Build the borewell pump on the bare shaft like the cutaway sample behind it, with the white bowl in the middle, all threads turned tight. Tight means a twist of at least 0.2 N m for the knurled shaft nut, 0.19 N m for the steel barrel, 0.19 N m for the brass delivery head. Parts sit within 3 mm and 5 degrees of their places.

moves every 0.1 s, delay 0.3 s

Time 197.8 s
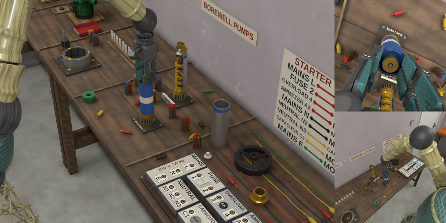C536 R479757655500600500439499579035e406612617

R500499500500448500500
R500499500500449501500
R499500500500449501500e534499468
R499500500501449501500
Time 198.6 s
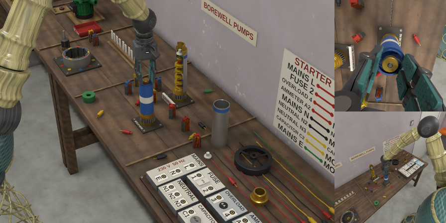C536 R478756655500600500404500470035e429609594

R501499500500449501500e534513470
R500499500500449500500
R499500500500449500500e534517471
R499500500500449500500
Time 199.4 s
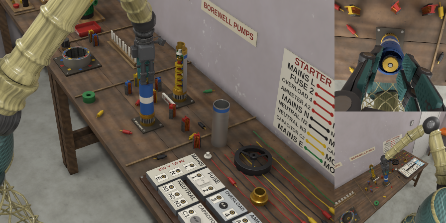C536 R478756655501600500538500408035e457619569

R499500500500449501500
R500500500500449501500
R500500500501449500500e521525483
R499500501501448500500
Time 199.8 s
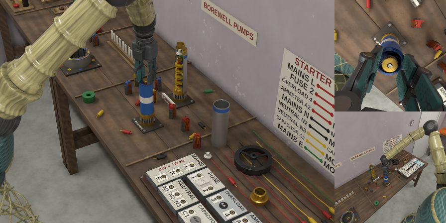C536 R478756655501600500592499461035e469629559

R500500500500449500500e518524487
R500500500500449500500
R500500500500448500500
R499500500500448500500e513521491
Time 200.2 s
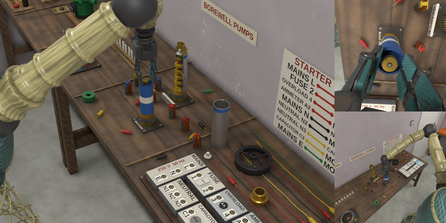C536 R478756655500600500593500537035e479639551

R499500500500449501500
R500500500500449501500e512520492
R500500501500452500500
R499500501500470500500
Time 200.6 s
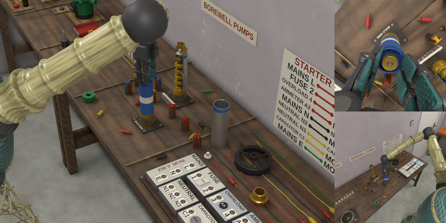C536 R478756655500600500540500592035e485648547

R499500500500490500500
hold
R499499500500500500500
hold
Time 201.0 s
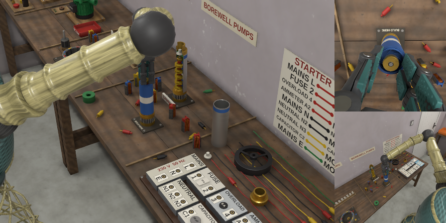C536 R479757655500600500479500598035e489655544

R500500501500500500465
hold
hold
hold
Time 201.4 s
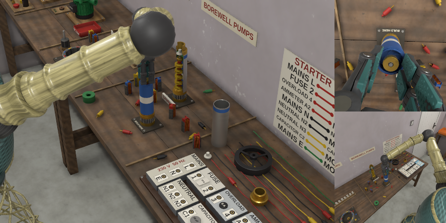C536 R479756655500600500475500597035e489655544

R501499500500504500500
R501499500500521499500e497495501
R500500500500540499500
R500500500500549499500e491484506
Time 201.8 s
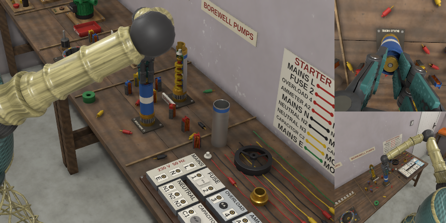C536 R478757655499600500476500597021e489655544

R500500500500550500500
R501500500500550500500
R501500500499550499500e486479510
R500500501499550499500
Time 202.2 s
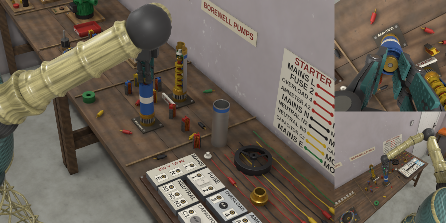C536 R478757655500600500525500597021e486651546

R500500501499550500500e484478512
R501500500499550500500
R501500500499550500500e482477514
R500500500499550499500e481478516
